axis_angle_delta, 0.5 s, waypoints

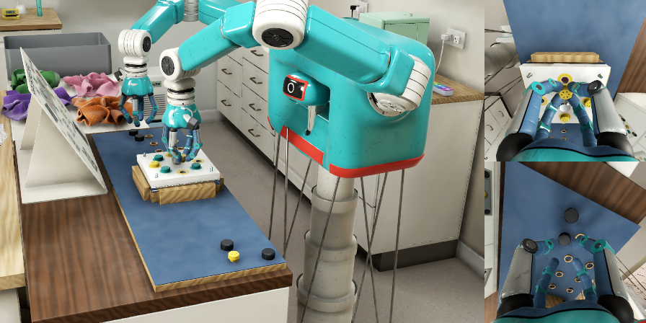R 441 -340 77, -1 0 -100, -91 41 1, 34, tips 0 -24 123, 24 0 123, 0 24 123, -24 0 123. L 436 30 111, -1 0 -100, 74 67 -1, 14, tips 0 14 122, 14 0 122, 0 -14 122, -14 0 122. Base. Camera 847 1300 656, -37 -84 -39, -92 39 3

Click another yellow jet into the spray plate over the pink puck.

right rotation: -0.77 0.13 -0.62 0.2; thumb: 0.0 0.0 0.0; index: 0.0 0.0 0.0; middle: 0.0 0.0 0.0; ring: 0.0 0.0 0.0
left position: -0.2 0.1 -1.8; gripper: 0.0; thumb: 0.0 -2.0 -1.4; index: -3.1 0.0 -2.2; middle: 0.0 2.8 -2.0; ring: 2.9 0.0 -2.0
base: 0.0 0.0 0.0
